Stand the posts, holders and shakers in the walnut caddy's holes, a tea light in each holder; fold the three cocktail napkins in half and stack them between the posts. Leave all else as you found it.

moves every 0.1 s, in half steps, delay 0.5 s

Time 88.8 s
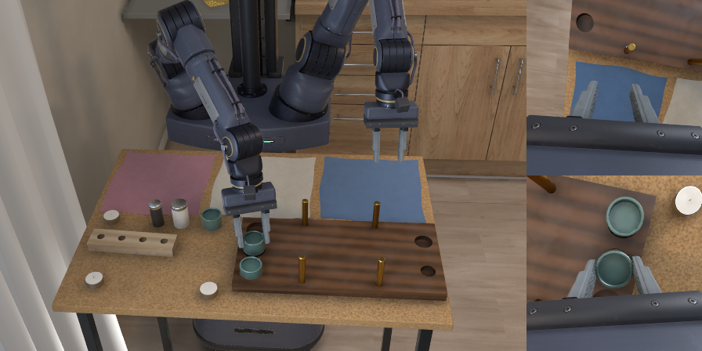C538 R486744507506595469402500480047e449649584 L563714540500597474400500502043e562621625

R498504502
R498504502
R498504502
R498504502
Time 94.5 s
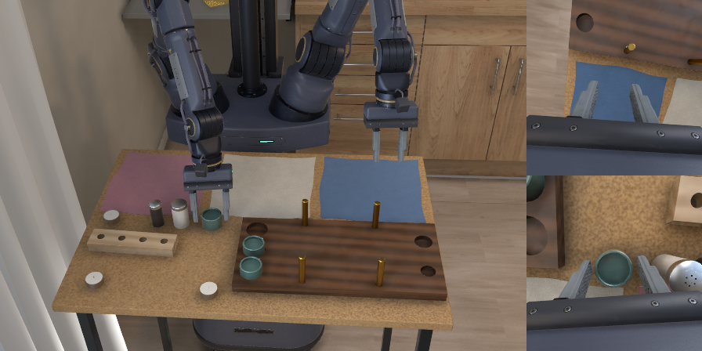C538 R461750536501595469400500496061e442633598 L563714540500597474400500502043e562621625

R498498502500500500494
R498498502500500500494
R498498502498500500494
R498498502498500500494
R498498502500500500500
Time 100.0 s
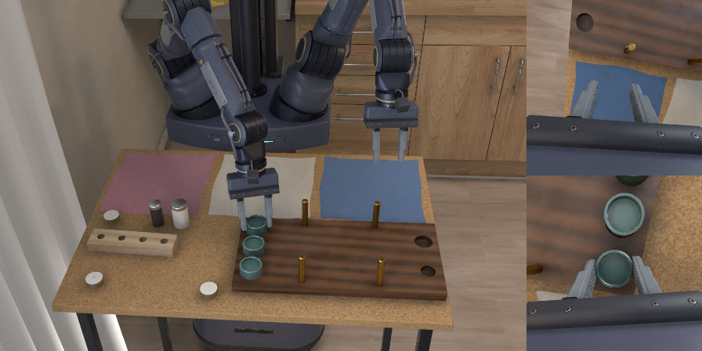C538 R488747524505595469401500483047e453641593 L563714540500597474400500502043e562621625

hold
hold
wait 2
R500498502500500500514
hold
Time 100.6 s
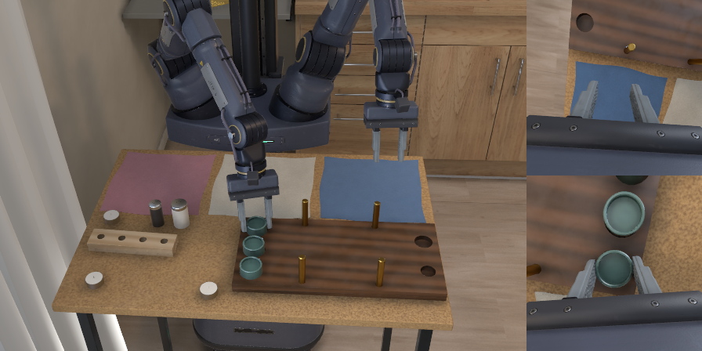C538 R488747524505595469401500484047e453641592 L563714540500597474400500502043e562621625

hold
hold
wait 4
R498490502
R498478502
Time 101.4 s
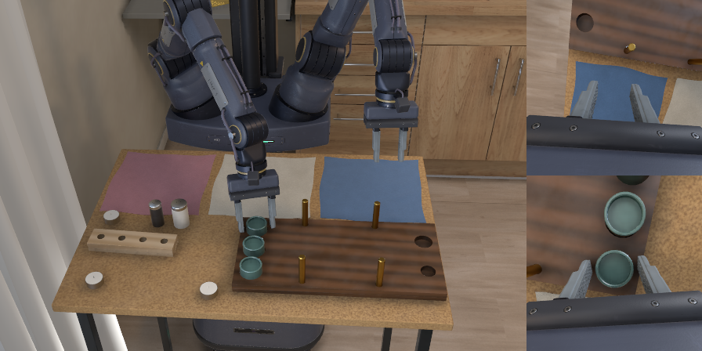C538 R488747524505595469401500483061e453641592 L563714540500597474400500502043e562621625

R498464502
R496452504
R490440510500502500500
R480434520502504500500
R456444538504506500500
R436462556504508500497 L496498502
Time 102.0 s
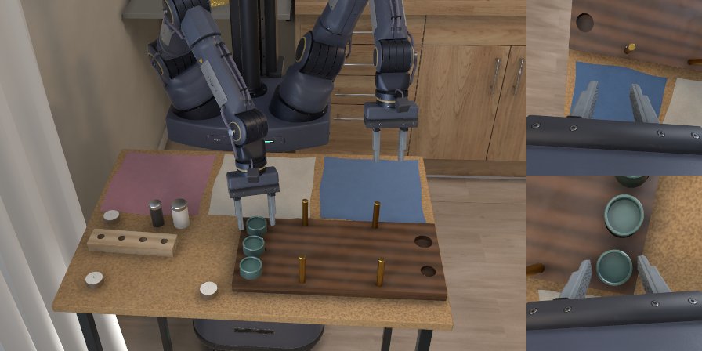C538 R488743524505595469401500483061e452639594 L563714540500597474400500502043e562621625

R424470564504510500500 L488498502
R424472566506510500500 L480498504500502500503
R422472566506510500500 L466498504498506500500
R422472568506510500500 L452498502498508500500
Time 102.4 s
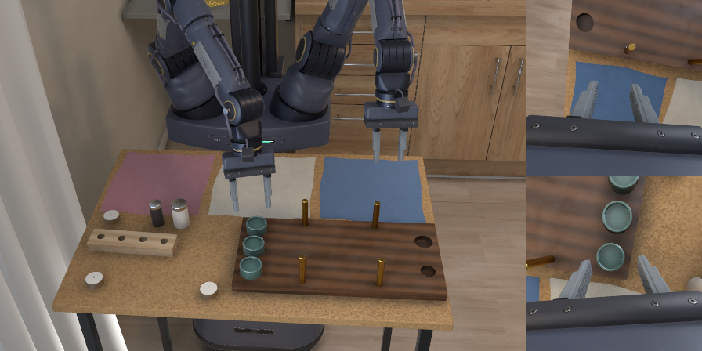C538 R483731528504595470401500486061e446632601 L563714540500597474400500502043e562621625

R422472568506510500500 L436498502498508500500
R424474566506510500500 L424500504500510500500
R422472568506510500500 L410500504500512500500
R424472568506510500497 L404500502498514500500
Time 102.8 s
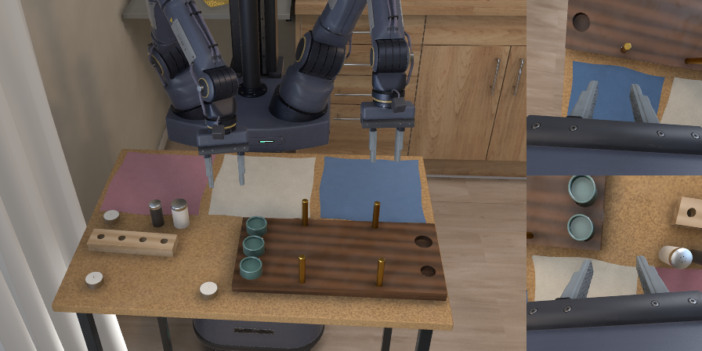C538 R467725541503596473400501493058e434623613 L559714540499597474400500503043e561621625

R424472566506510500500 L400502504498514500500
R424472568506510502500 L398500504498514502503
R424472568506510502500 L398500504498514502500
R424472568506510500500 L398502502498514500504
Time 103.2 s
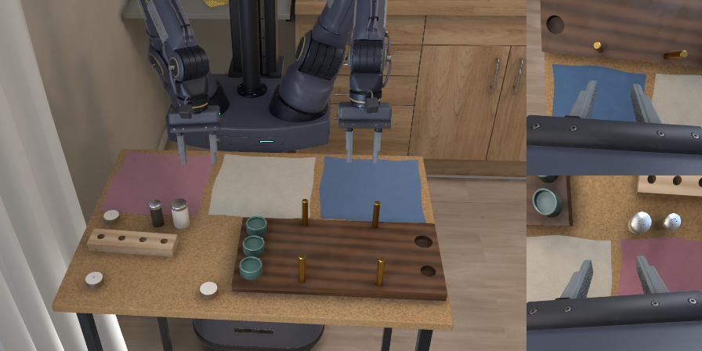C538 R449718557501597477400502501058e421618627 L541714540497596474401500512046e560620623

R426472566506510500500 L400504502498514500500
R426472564506510502500 L398504500498514502500
R432474560504508502500 L398506500498514502500
R442478552504506500500 L402510500498514502500
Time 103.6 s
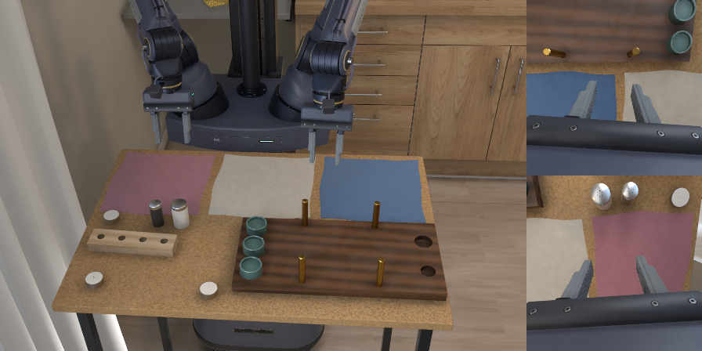C538 R433712572500598481400501509055e409617644 L519715541494596473403500522046e556620618

R450480544504506500500 L400512498498514502500
R460484536504506502500 L400514496498514500500
R474490524504504502500 L404514496498514500500
R484492516 L402516496498514502500
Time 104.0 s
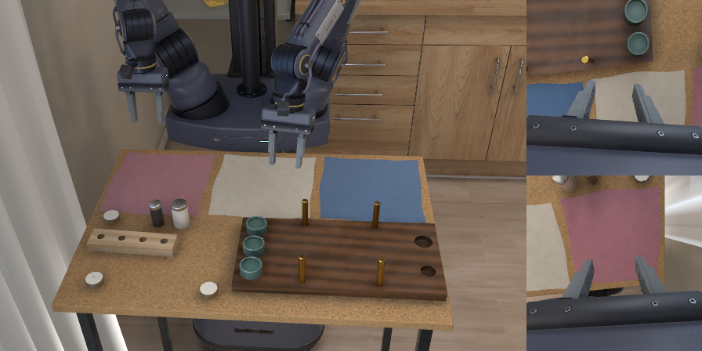C538 R418707585499599484401501515055e399621662 L497716541491596473405500532050e549622610

R494496508500502500500 L404516496500512502500
L404516496500512502500
L404516496498514502500
R502498502 L406516496498514500503
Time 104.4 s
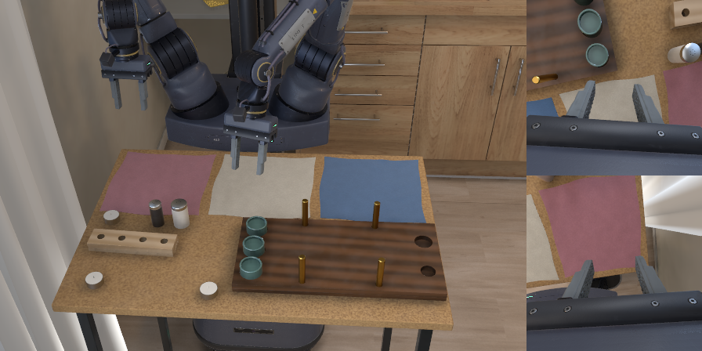C538 R411704591498599487402501518055e395625672 L476719539488595473409500542050e537624600

L420514498498512500500
L432516498498510502500
L458526498
L480534500
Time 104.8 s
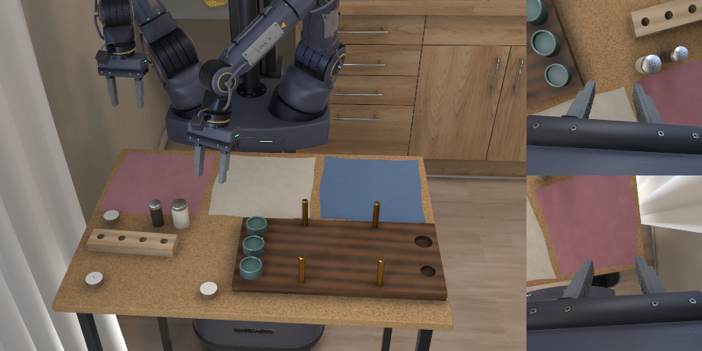C538 R410704592498599486402501519055e395626673 L454723538485595474414500550050e523630592

L496530500
L502522502500502500500
L504510502
hold
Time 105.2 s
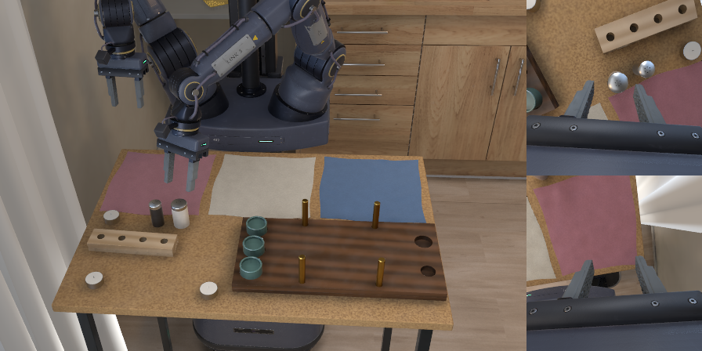C538 R410704592498599486402501519055e395626674 L442727537483595474417500555053e512636588

L502498502
hold
hold
hold
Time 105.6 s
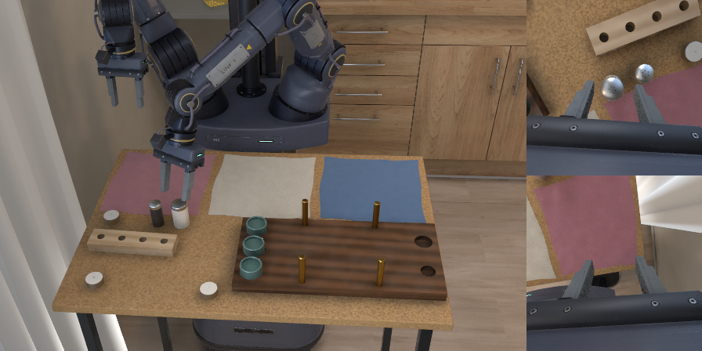C538 R410704592498599486402501519055e395626673 L441732537483595474417500556053e510638586

R504498502 L504498502
R506498502
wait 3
L504508502
L504518502500500500497
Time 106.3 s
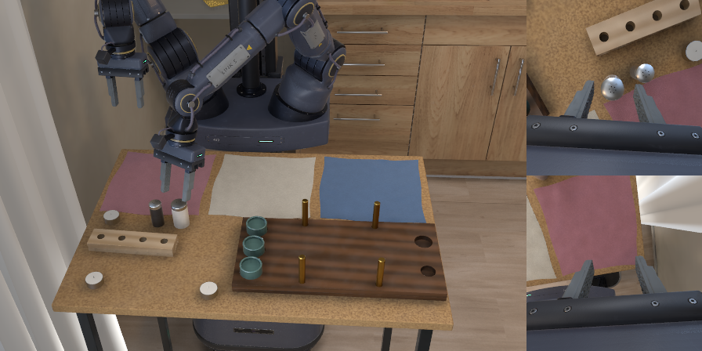C538 R410704592498599486402501519055e395626673 L442732537483595474417500556053e511637587

L504530502
L502538502
L502544502e490518484
L502540500e490518486
L502532502e492514490
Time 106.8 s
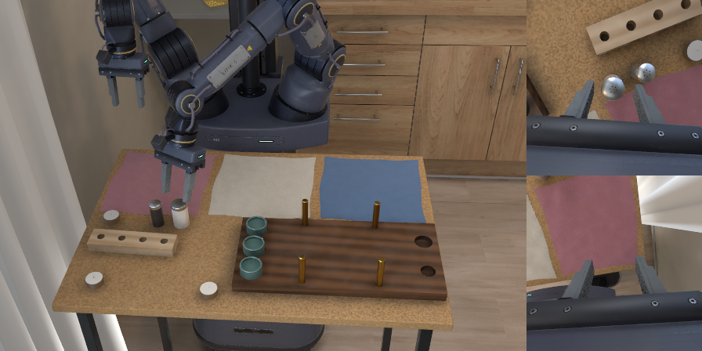C538 R410704592498599486402501519055e395626673 L442734537483595475417500556053e510638586

L502520502
L502508502
L504502502500498502500
L502498502
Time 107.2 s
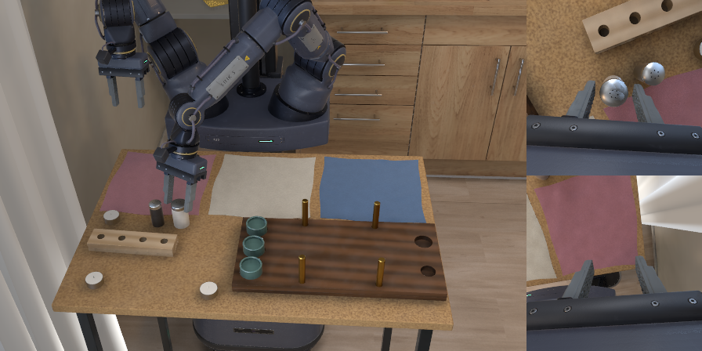C538 R410704592498599486402501519055e395626673 L442744537483595475417500556050e508642583

L502498502500500500494
hold
hold
L502498502498500500494
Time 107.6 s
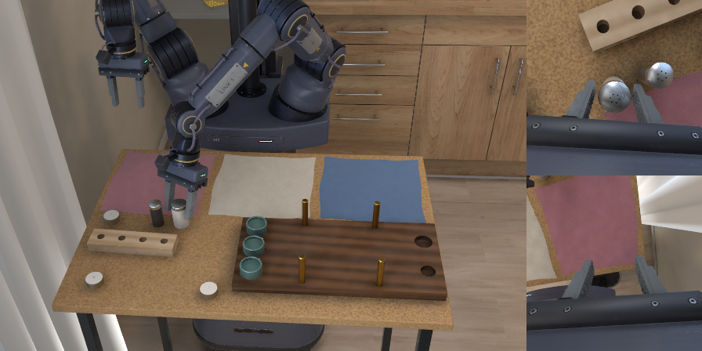C538 R410704592498599486402501519055e395626673 L442746537483595475417500555050e507643583

hold
L502498502500500500494
hold
hold
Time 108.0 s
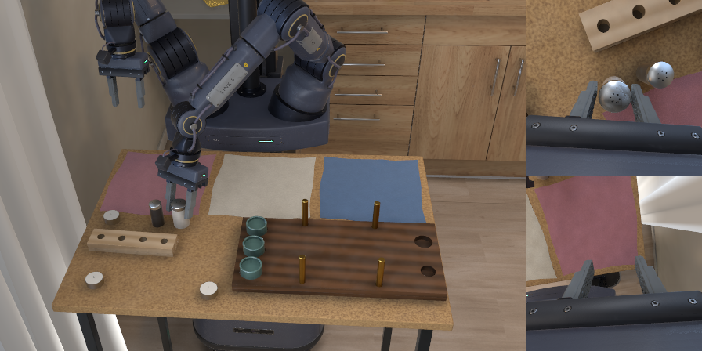C538 R410704592498599486402501519055e395626673 L442746537483595475417500555038e507643583

hold
L502498502500500500494
hold
hold
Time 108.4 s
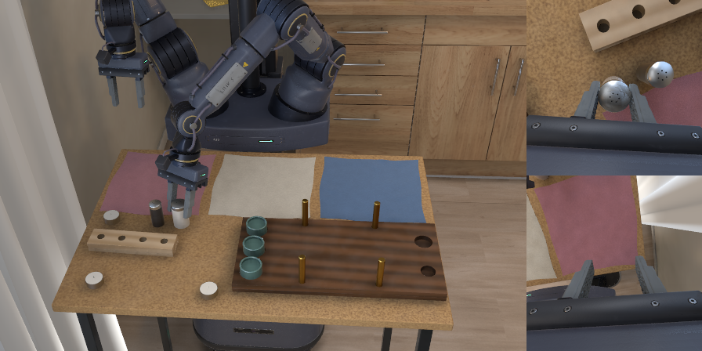C538 R410704592498599486402501519055e395626673 L442746537483595474417500555037e507643583

L502488502
L502476502
L502460502
L502448502
L502432500
L504420502
L510408500
L524410498500496500500
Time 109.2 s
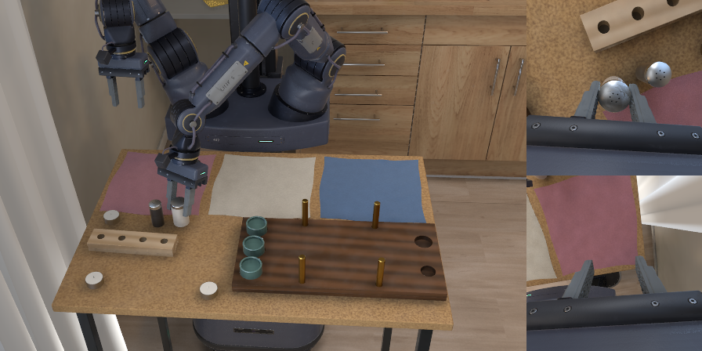C538 R410704592498599486402501519055e395626673 L442743537483595474417500555037e508641584

L556436490500490502500
L588474484500484500500
L606494480500482500500
L606498482500482500500
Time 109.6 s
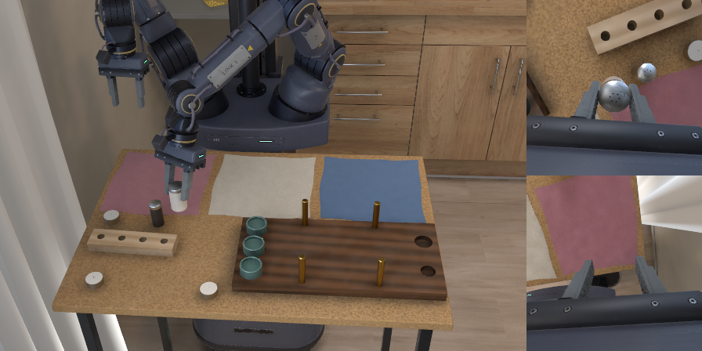C538 R410704592498599486402501519055e395626673 L443726537483595474417500555037e514635588

L606500482500482500500
L604498482500482500500
L604498480500482500500
L604498480500482500500
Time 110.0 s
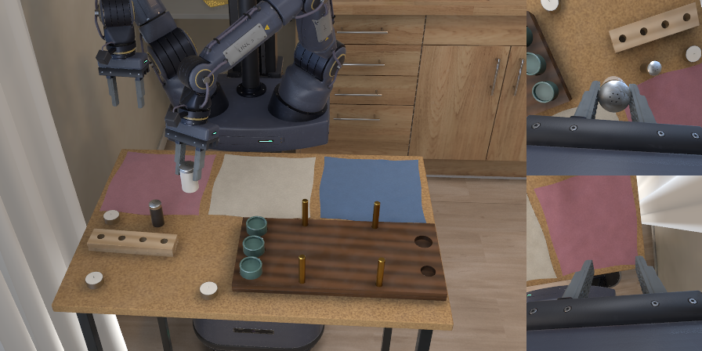C538 R410704592498599486402501519055e395626673 L456717535485595473412500548037e525629593

L608500482500482498500
L608498482500482498500
L606498482500480500500
L606498482500482500500
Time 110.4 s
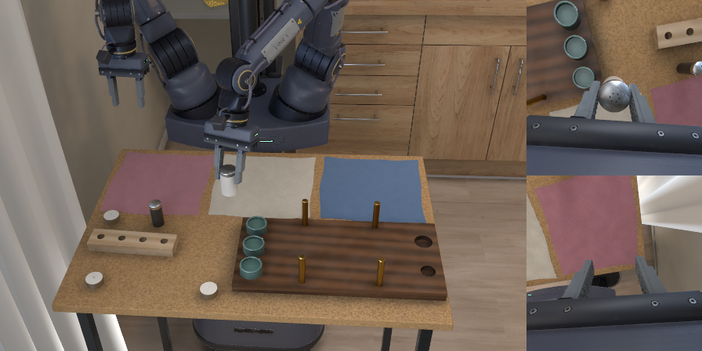C538 R410704592498599486402501519055e395626673 L478717530488595471407499536037e537626597

L606498482500482500500
L604498482500482500500e538504510
L604500482500482500500
L606498480500482500500
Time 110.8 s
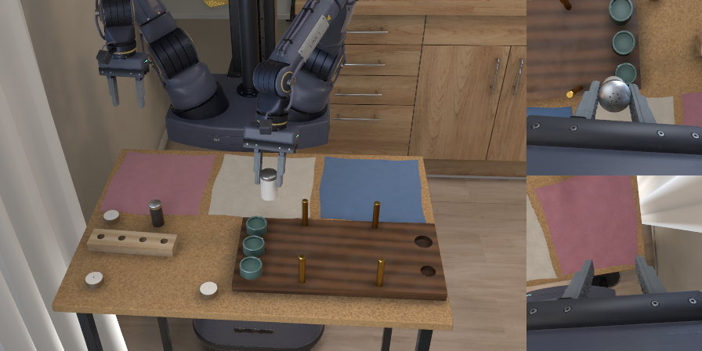C538 R411704592498599486402501519055e395626673 L501718526493595470403500523037e546625601

L604498482498482500500
L606498482498480498500
L606498482500480498500
L604500482500482500500
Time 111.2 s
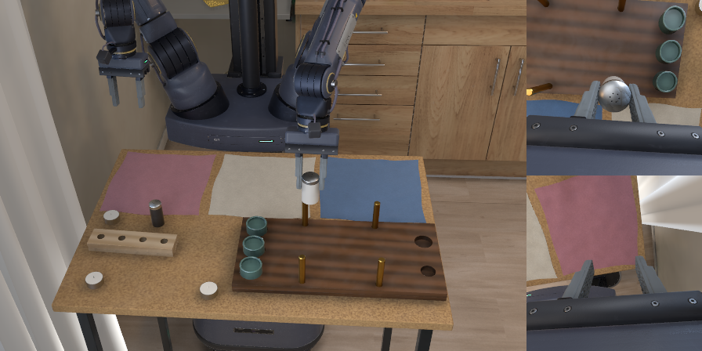C538 R411704592498599486402501519055e395626673 L524718521497595470400499510037e554626603

L604500482500482500500
L604498482500482500500
R500500502 L596498484500484500500
L584500486498486500500
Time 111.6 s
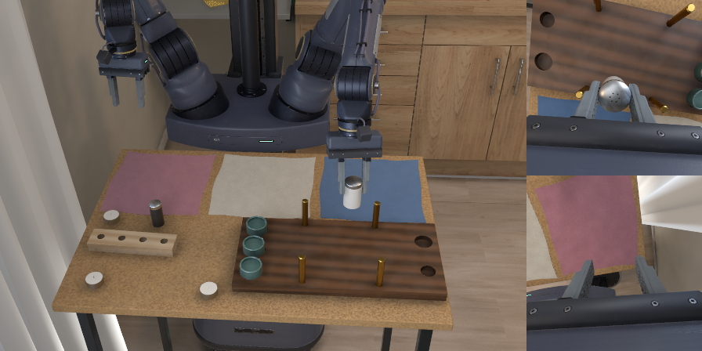C538 R411704592498599486402501519055e395626673 L549718516502595469400500494037e559627604

L562506492500488498500
L542514494500492498500
L522528498
L508538500
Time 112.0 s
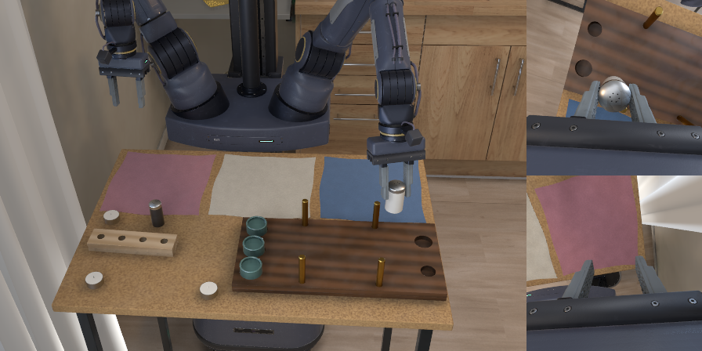C538 R411704592498599486402501519055e395626673 L569718512505595470402499482037e563630601

L500542502
L498542502
L498532504
L498522504
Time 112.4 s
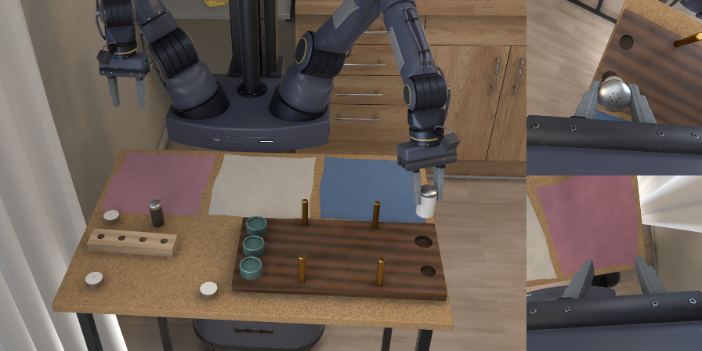C538 R411704592498599486402501519055e395626673 L581721510508595470403500475037e566634598

hold
L500500502
hold
hold
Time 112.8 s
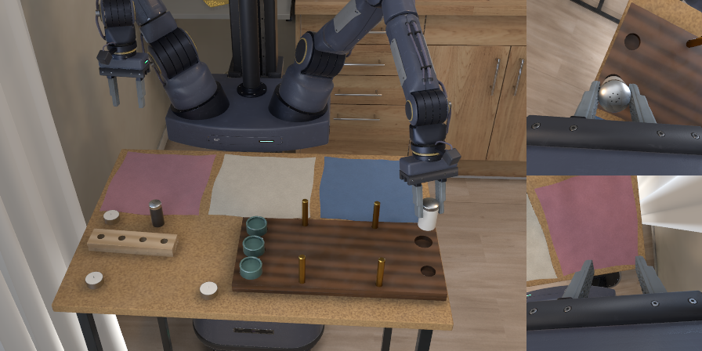C538 R411704592498599486402501519055e395626673 L581731510508595470403500475037e566636595

hold
hold
L498498502
L496496502
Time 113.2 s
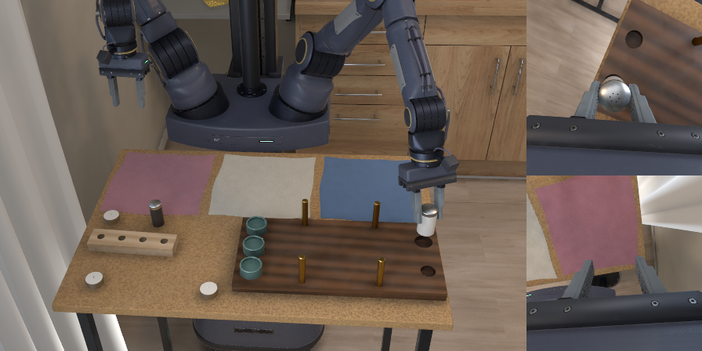C538 R411704592498599486402501519055e395626673 L581732510508595470403500475037e566636594

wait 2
L500498502
hold
L500502502
L500510502
L500520502
L500524500
L502524500
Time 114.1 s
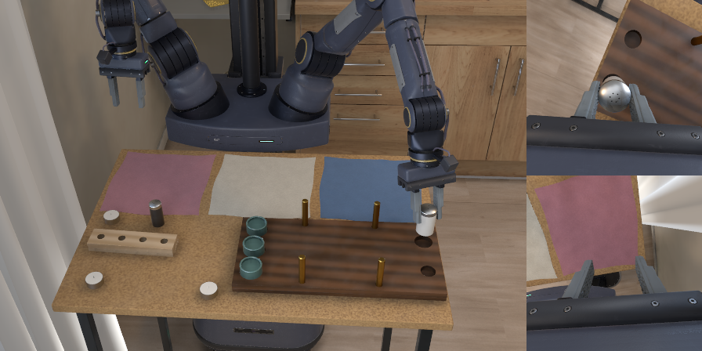C538 R411704592498599486402501519055e395626673 L581732510508595470403500475037e566636595

L502520502
L500514502
hold
hold
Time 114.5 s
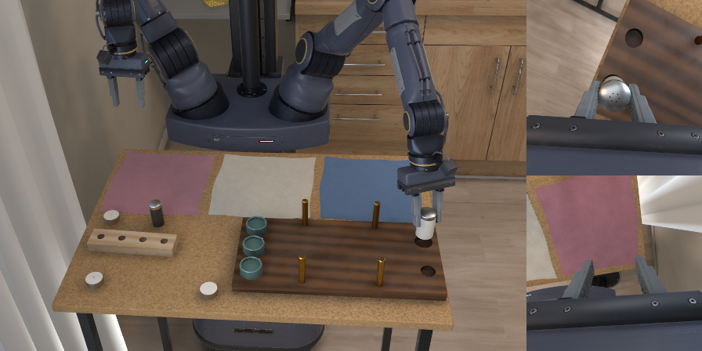C538 R411704592498599486402501519055e395626673 L581737510508595470403500475037e567638593

hold
hold
L500498504
hold
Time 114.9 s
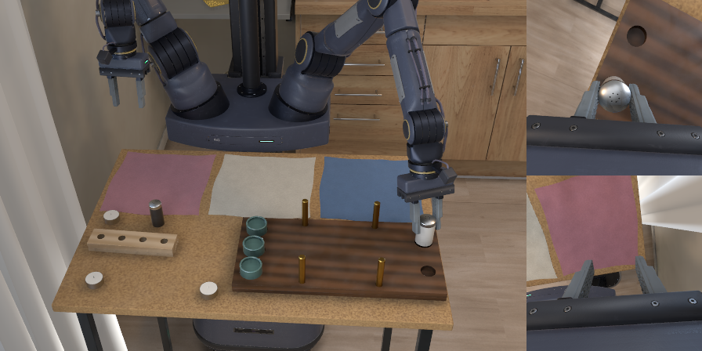C538 R411704592498599486402501519055e395626673 L581740510508595470403500475037e567639591

L502502502
L500504502
L500504502
L500502502
L500504502
L500504502
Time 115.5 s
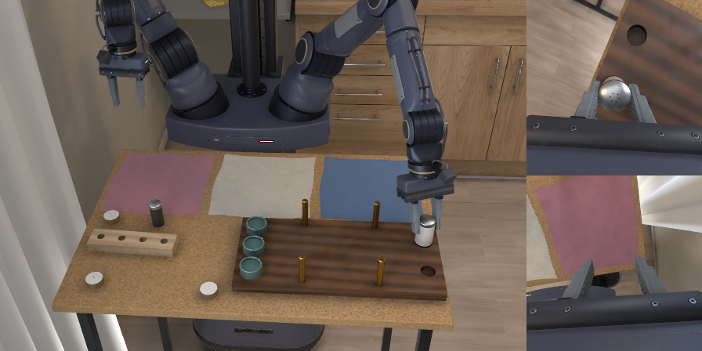C538 R411704592498599486402501519055e395626673 L581740510508595470403500475037e567639591

L500504502
L500504502
L498504502
L498504502
